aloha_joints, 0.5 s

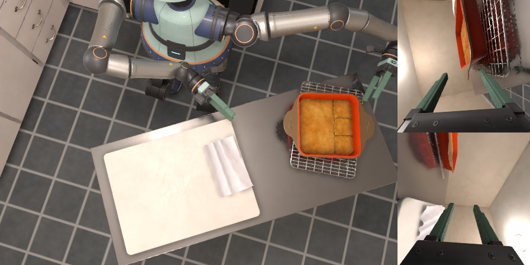R joints 110 -6 -108 113 -8 -55 -148, 348 264 138, 47 88 0, 0 0 100, 48. L joints 52 117 -124 40 -130 -103 -25, 129 726 95, 96 -20 -20, -20 3 -98, 80. Torso joints 248. Camera 631 234 1251, -17 -5 -98, -28 96 0
[0.900, 2.035, -2.161, 0.704, -2.263, -1.792, -0.441, 1.00, 1.919, -0.102, -1.889, 1.976, -0.137, -0.968, -2.585, 0.60, 0.248]

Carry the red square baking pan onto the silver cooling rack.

[1.010, 2.045, -2.155, 0.454, -2.321, -1.932, -0.248, 1.00, 1.917, -0.104, -1.891, 1.975, -0.139, -0.969, -2.585, 0.60, 0.249]
